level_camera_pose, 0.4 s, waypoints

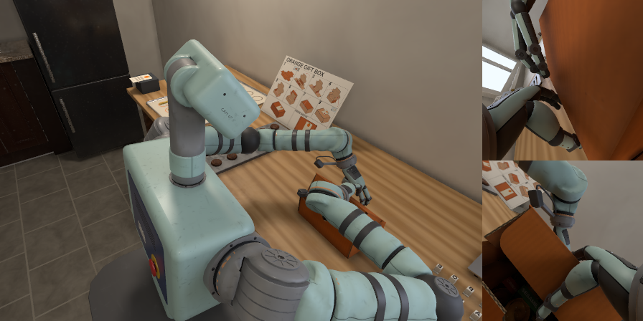R 309 641 632, 28 93 24, 70 -37 61, 81, tips 13 -11 102, 18 85 106, 3 86 105. L 366 694 709, 14 99 8, -55 1 83, 64, tips 13 -1 104, 18 -77 105, 3 -77 105. Base. Camera 757, 0 61 79, 100 0 0
R577660408528593524570463561081t500500500i500500500m500500500 L591674427514599508445501583064t500500500i500500500m500500500 B500500500

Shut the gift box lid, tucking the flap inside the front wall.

R576661407534589529568455558071t500510503i500496500m500497500 L591674427514599508445501584064i501499501
